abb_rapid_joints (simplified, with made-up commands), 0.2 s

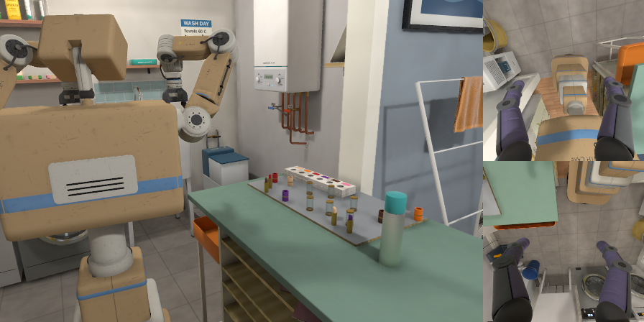R joints -23 146 59 113 -82 51 66, 309 -280 280, -1 0 -100, -3 100 0, 112, tips 0 -65 147, 0 64 147. L joints 144 -12 -128 64 -74 67 -113, 404 70 284, 0 0 -100, 0 -100 0, 126, tips 0 75 146, 0 -74 147. Torso joints 479. Base. Camera -961 -63 501, 90 -34 -27, -36 -93 -2
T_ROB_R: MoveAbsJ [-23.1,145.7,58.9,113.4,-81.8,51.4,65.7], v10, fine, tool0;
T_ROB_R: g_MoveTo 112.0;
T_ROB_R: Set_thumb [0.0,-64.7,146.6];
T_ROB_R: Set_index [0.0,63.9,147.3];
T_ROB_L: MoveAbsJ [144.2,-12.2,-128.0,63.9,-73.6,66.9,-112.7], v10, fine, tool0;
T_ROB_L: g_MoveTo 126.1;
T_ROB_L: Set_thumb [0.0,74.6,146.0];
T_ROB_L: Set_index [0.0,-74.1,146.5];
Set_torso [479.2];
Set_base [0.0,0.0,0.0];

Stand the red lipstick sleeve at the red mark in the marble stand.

T_ROB_R: MoveAbsJ [-16.8,144.7,45.8,115.0,-77.6,52.1,54.1], v300, fine, tool0;
T_ROB_R: g_MoveTo 98.1;
T_ROB_R: Set_thumb [0.0,-57.7,145.6];
T_ROB_R: Set_index [0.0,53.9,146.3];
